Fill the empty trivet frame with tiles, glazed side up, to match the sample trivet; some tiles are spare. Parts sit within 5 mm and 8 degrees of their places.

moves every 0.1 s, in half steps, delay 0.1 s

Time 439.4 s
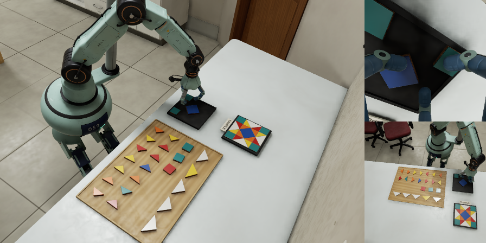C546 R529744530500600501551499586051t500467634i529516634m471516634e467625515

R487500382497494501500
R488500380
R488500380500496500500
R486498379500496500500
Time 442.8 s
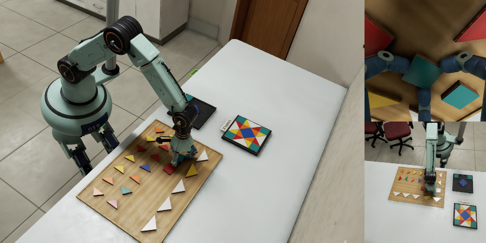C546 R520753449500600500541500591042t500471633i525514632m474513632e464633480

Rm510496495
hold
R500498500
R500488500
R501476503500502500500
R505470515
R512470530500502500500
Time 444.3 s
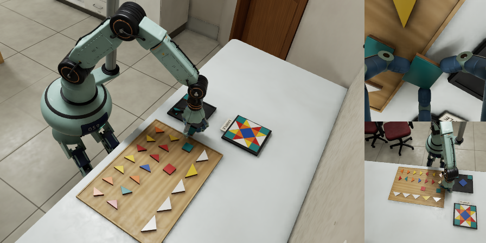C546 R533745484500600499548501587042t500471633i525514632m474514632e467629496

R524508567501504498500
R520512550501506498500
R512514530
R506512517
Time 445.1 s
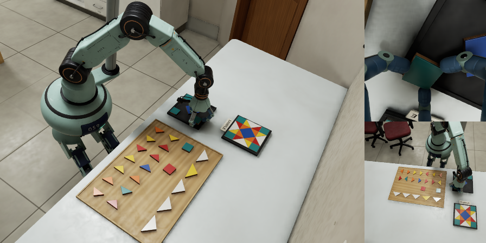C546 R540748502500600500552500585042t500471633i525514632m474514632e473632503

R500500500
R501502503
R500504504500502500500
R499512502
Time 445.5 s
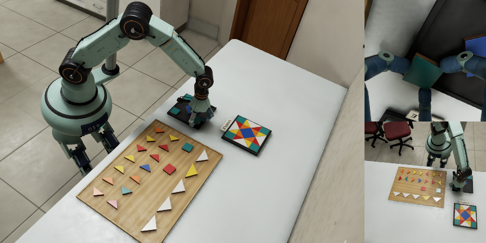C546 R540749502500600500552500585042t500471633i526514632m475514632e473632503

R500518500
R501512498
R501504496
R500500496
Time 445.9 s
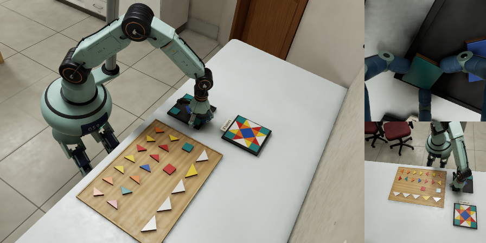C546 R540751502500600500553500585042t500471633i526514632m475514632e474633503

hold
hold
Rt500503499i492497496m507497496
Rt500501500i497499499m503499499
Rt500499500i501500500m499500500
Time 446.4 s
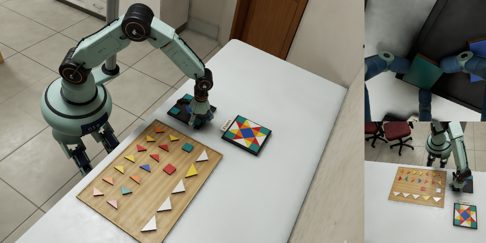C546 R540751501500600500553500585042t500471633i526514632m475514632e474633503

Rt500497500i503501501m497502501
Rt500497500i503502501
Ri502501501
Rm498501501
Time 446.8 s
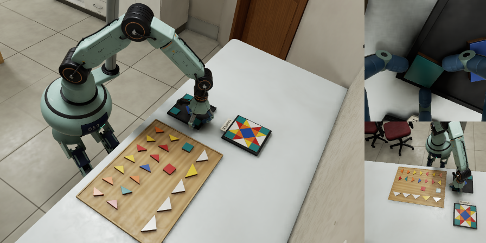C546 R540751501500600500553500585048t500468633i529516634m473515632e474633503

hold
Rm498501502
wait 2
R502488501t500499501m497502502
R501476498500504500500
R498470489500520500500m499501500
R493470478500536500500i500501500
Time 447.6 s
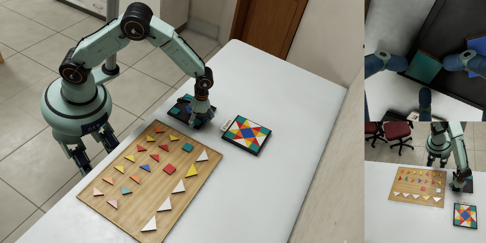C546 R540749501500600500554500584051t500467634i529516634m470517635e473632503

R493478463500550500500m501499499
R489486451500560500500
R485494439499564502500
R482498433500564500500
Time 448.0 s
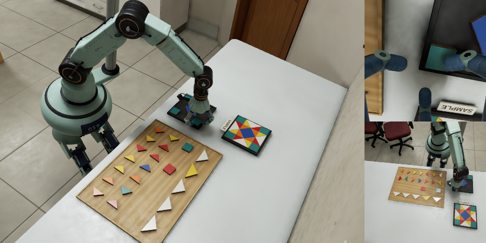C546 R538744494500600500580500560051t500467634i529516634m471517634e469629500

R483498432500564500500
R483500432500564500500
R483508432500564500500
R484514434497564501500
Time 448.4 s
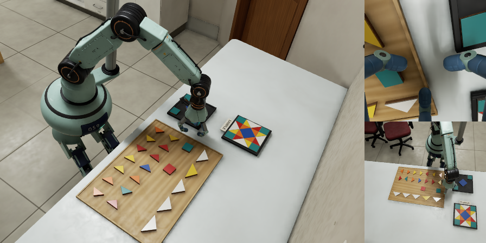C546 R534743479500600500599500515051t500467634i529517634m471516634e467629494

R487516439497562501500
R488516448498560499500
R491516462500554500500
R494514476500540500500
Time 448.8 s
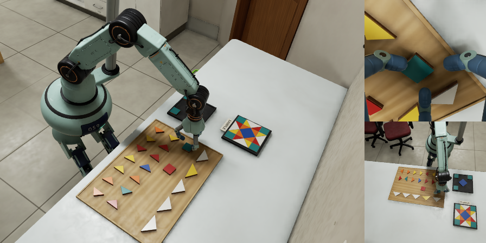C546 R531747466500600500595500468051t500467634i529517634m471516634e467631488

R498508489498522499500
R499502497
hold
hold
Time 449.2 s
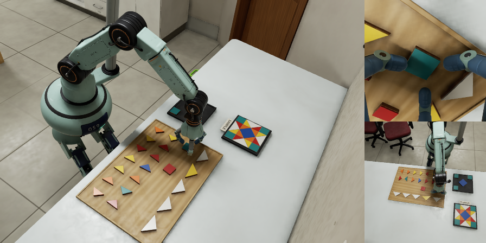C546 R530748462500600500587500450051t500467634i529517634m471516634e467633487

R500512500t500501500i499500500m501500500
R498522499i499500499m501500499
R498522499
R500516500t500500499
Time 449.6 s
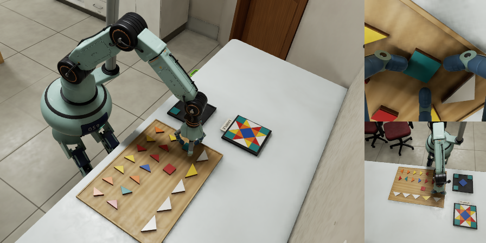C546 R530751462500600500587500450050t500468634i528517634m472516633e468634486

R500510500
hold
R500500500
hold
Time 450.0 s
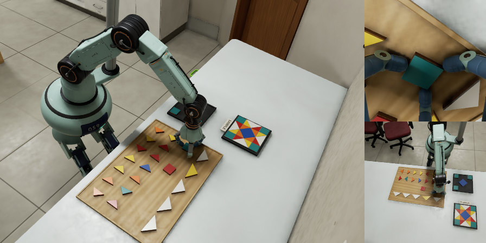C546 R530753462500600500587500450049t500468633i528516633m472516633e469635486

Rt500504500i496497500m504497500
hold
Ri496497500m504498500
Rt500500499i497499498m503499498
Rt500502498i494497496m506497496
Rt500505498i491495495m509495495
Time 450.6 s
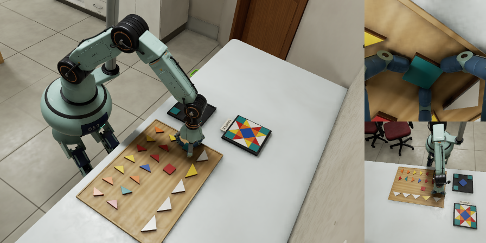C546 R530753462500600500587500450044t500470633i526515633m474514633e469635486

Rt500506498
Ri491496496
hold
hold
R500488500
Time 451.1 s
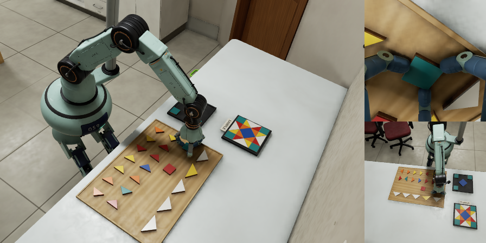C546 R530753462500600500587500450042t500471632i525514632m475514632e469635486

R501476503
R505470515500502500500
R512472530
R523476552
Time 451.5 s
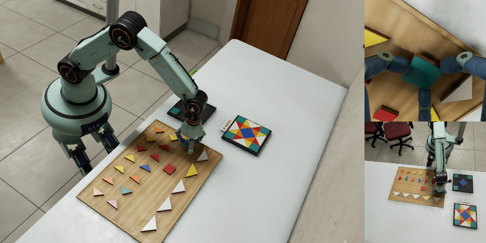C546 R531748465500600500586500450042t500471632i525514632m475514632e467633487

R531482570
R538492591500502500500
R544498604
R547500612
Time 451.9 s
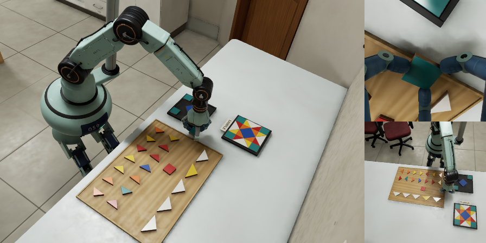C546 R538745481500600499586500449042t500471632i525514632m475514632e469631494

R547500612502502501500
R546502609
R545502607501502498500
R542502599
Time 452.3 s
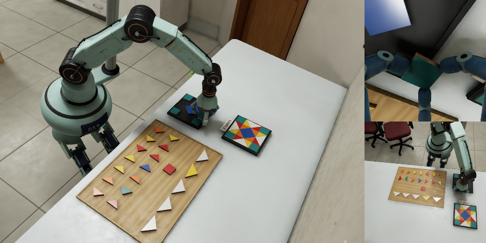C546 R548745505499600500585501448042t500471632i525514632m475514632e476635504

R536502586
R526508566502502501500
R520514550
R512514530
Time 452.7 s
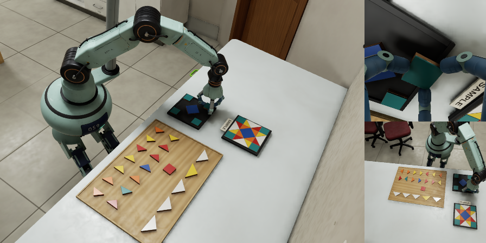C546 R555746523499600500585501447042t500471632i525514632m475514632e481640513

R507512515501500498500
hold
R501502503
hold
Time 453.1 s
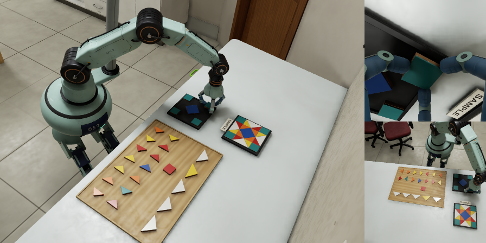C546 R557748526500600500585500447042t500471632i525514632m475514632e483642515

hold
R496502499
R493504497500498500500
R495512496m509497496
R499516497
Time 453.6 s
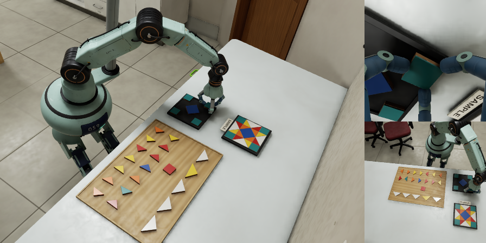C546 R556749526500600500585500447042t500471632i525514632m475514632e483642515

R504512501
R506504502
hold
hold
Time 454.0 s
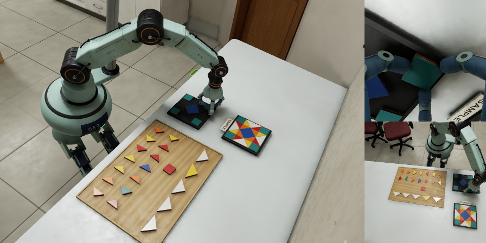C546 R557751526500600500585500447042t500471632i525514632m475514632e484644515

hold
Rt500502499i495498498m505498498
Rt500499500i499500500m501500500
Rt500498500i502501500m498501500
Rt500497500i503502501m497502501
hold
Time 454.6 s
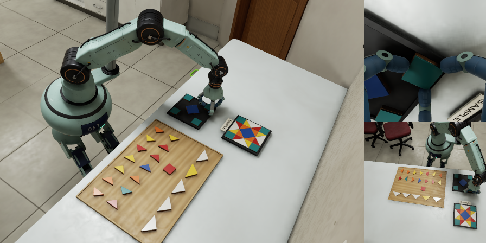C546 R557751526500600500585500447044t500469633i526514632m474514632e484644515

hold
R500494500i502501502
R500480500m499501502
R502476501t500500501m500500501
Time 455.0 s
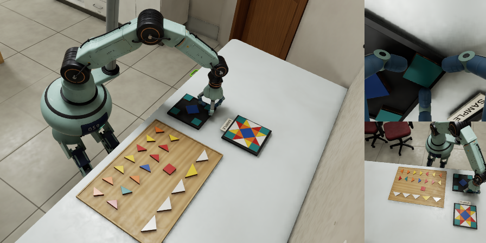C546 R557751526500600500585500447049t500467633i528516633m472516633e484643515

hold
hold
R500500500
hold
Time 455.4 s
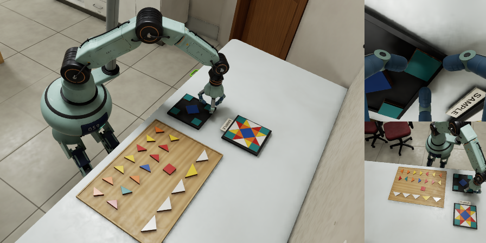C546 R557748526500600500585500447050t500467633i529516634m472516634e483642515

R494494493500494500500t500505499i496498499m504498499
R484482481500482500500
R470478461500470500500
R454484440500460500500i495497499m505497499
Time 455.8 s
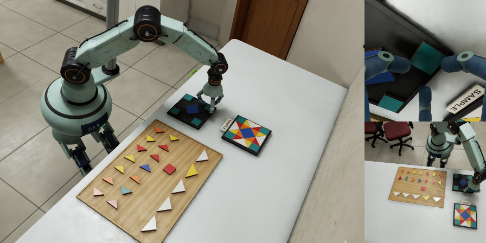C546 R554745523500600500590500456042t500471633i526515633m475514633e481640514

R440492422500456500500
R430496409500454500500t500504500
R424498401499454502500t500504499i498499499m501499499
R421498397499454502500t500505498i496498497m504498497
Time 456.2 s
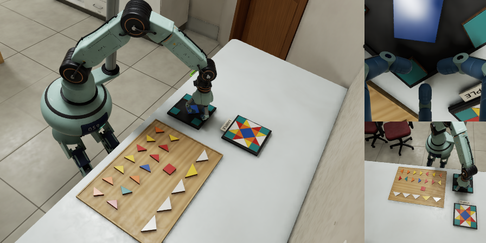C546 R541744505501600500599499487034t500474632i522512633m479512632e472631506

R420498399499454502500t500499500i498499500m502499500
R419498399499454502500t500501500i495498499m505498499
R419500399499454502500t500500501i500500501m500500501
R420500399499454502500i502501501m497501501
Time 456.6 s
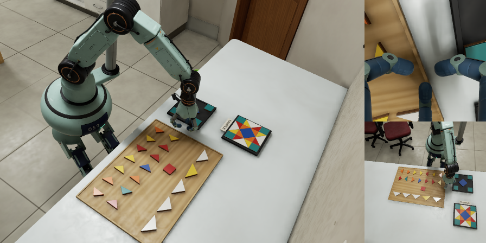C546 R523744483501600500598499522027t500476632i518510631m483510631e462624497

R422502400499454502500
R423506398499454502500
R425512403499452502500m499501501
R437514418499454502500
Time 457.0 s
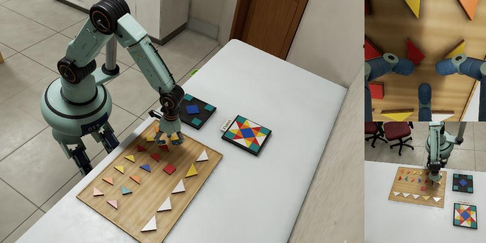C546 R506745461501600501584499554031t500476632i520512632m479511632e453621489

R451514437499458502500
R466514455497466501500
R480512473497476501500
R491506490
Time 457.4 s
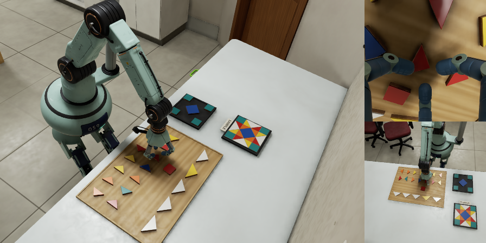C546 R496748449500600500565500576032t500476632i520512632m479512633e450621483

R498502499500498500500
R500500500
hold
hold
R500510500t500502500i498499500m502499499
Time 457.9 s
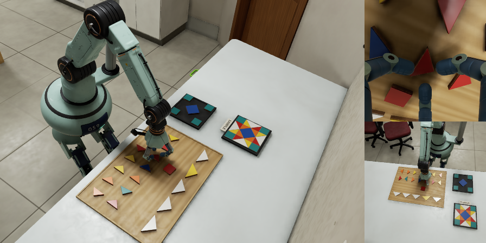C546 R496748448500600500563500578032t500476632i520512632m479512633e449621482

R500520500t500504499i495497498m505497497
R500522500t500501500i498499499m502499499
R502516501t500503499i496498498m505497498
R500510500500498500500t500500501i501501502m499501502
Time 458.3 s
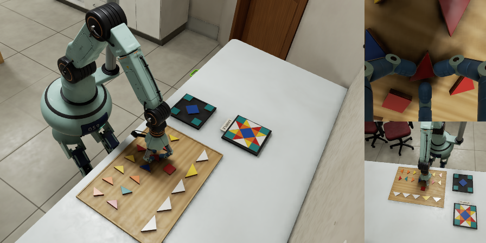C546 R496751448500600500563500578025t500479632i517510631m482510631e451623481

R500504500i502501502
hold
Rt500499500
Rt500505500i495497500m504497500
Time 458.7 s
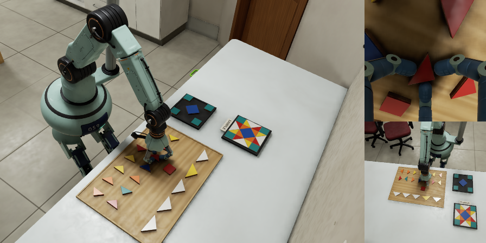C546 R496753448500600500562500578027t500479633i518511633m481511633e452624481

Ri495497500
Rt500501500i499500499m501499499
Rt500501498i497498497m503498497
Rt500504497i494496495m507496495
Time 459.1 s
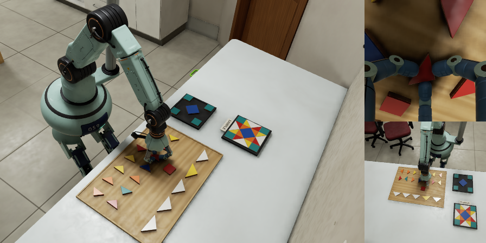C546 R496753448500600500562500578020t500482633i516509633m484509633e452624481

Rt500506496i492495495m509495495
Rm508496496
hold
hold
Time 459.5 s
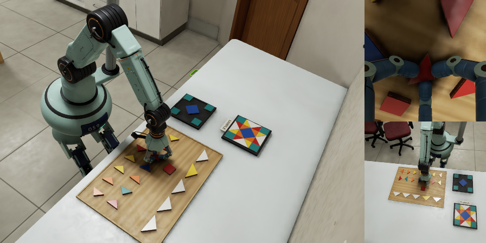C546 R496753448500600500562500578019t500483632i515508632m485509632e452624481

R500488500
R501478503500502500500m507495495
R505472515500506500500
R510470530500510500500
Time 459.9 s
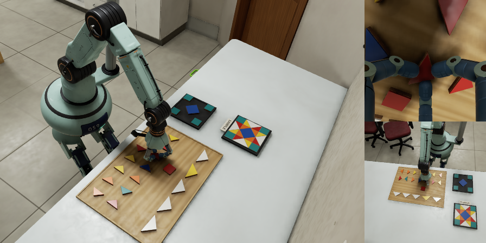C546 R496750449500600500563500577019t500483632i515509632m485509632e451622482

R520474550500516500500
R527480570500520500500
R534490590500520500500
R540496603500520500500
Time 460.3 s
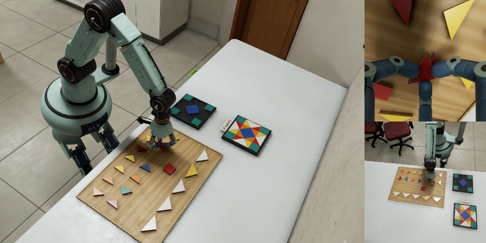C546 R501744461500600500572500569019t500483632i515509632m485509632e449619488

R541500607500520500500
R539500611502520501500
R539500611502520501500
R542502610503522499500
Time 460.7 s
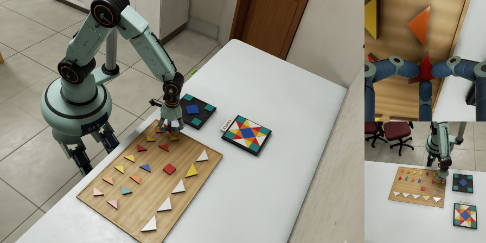C546 R509744485499600499582501557019t500483632i515509632m485509632e452618496

R542502608503522499500
R542500610501520498500
R542500610501520498500
R540502609503522499500
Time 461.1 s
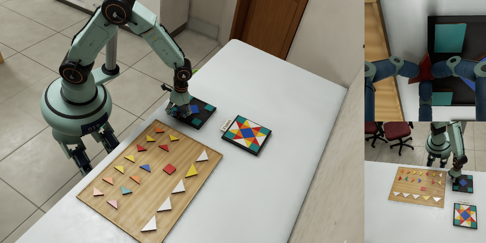C546 R518744509500600499590501544019t500483632i515509632m485509632e458619504

R537502600502520501500
R532504585502520501500
R526510566503520499500
R520514550501516498500
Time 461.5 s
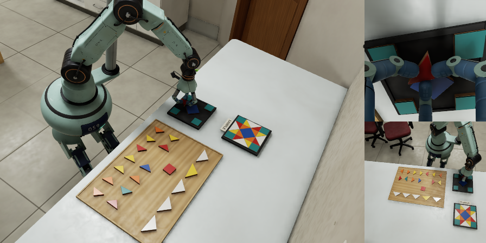C546 R526745529499600499596501529019t500483632i515509632m485509632e465623513

R512514530501510498500
R505512515503506499500i494494495m507494494
hold
hold
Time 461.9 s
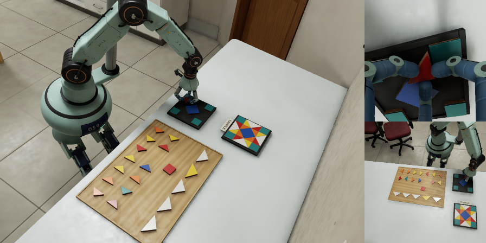C546 R528748535500600500598500522019t500482632i515508632m485509632e468626517

R500500500500500500500
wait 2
R501502498500502500500
R499504497
R499508497500502500500m506493495
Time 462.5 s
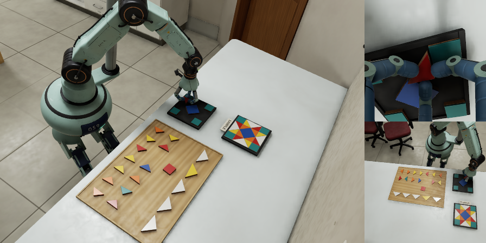C546 R528748535500600500598500521019t500482632i515508632m485509632e468626517

R501510498
R502510501
R500508504500498500500
R500504504
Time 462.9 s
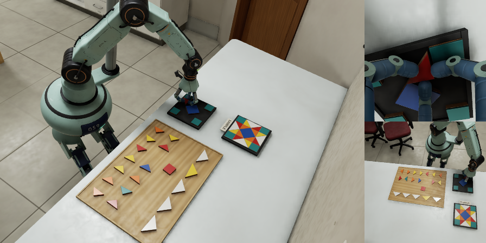C546 R528750534500600500598500520019t500482632i515508632m485508632e469627517

hold
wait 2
Rt500503498i497497498m503497497
Rt500500499i499500500m501500500
Rt500498500i502501500m498501500
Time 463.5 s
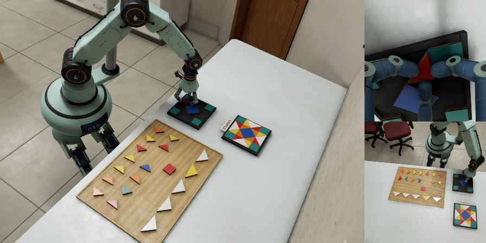C546 R528750535500600500598500521019t500482632i515508632m485508632e470627517

Rt500497500i503502500m497502500
hold
Rt500499501
Rt500499501i501501501m499501501
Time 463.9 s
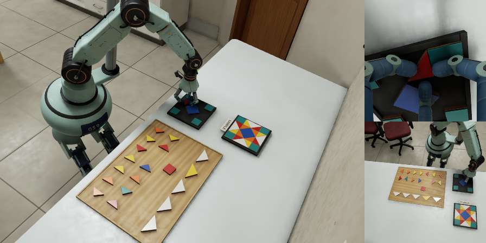C546 R528750535500600500598500521024t500479632i517509632m483510632e470627517

hold
hold
R500486500t500493500i508505500m493504500
R500474496i509506500
R499470480500506500500i506504500
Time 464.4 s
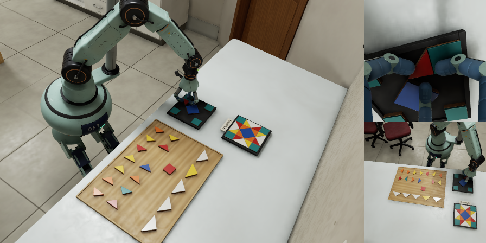C546 R528749535500600500598500521030t500477633i519511633m481511633e469626517

R496474460500512500500i502501500
R490484430500516500500
R486496407500518500500
R487498388500518500500
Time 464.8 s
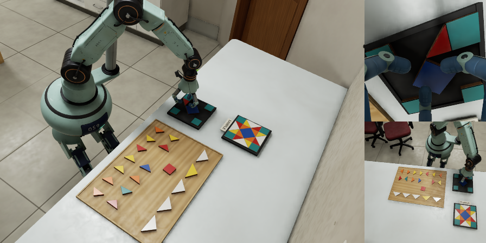C546 R527744523500600501599500512042t500471632i525515632m475514633e465623512

R485500377497518501500
R482500371497518501500
R482500371498518499500
R484500372498518499500
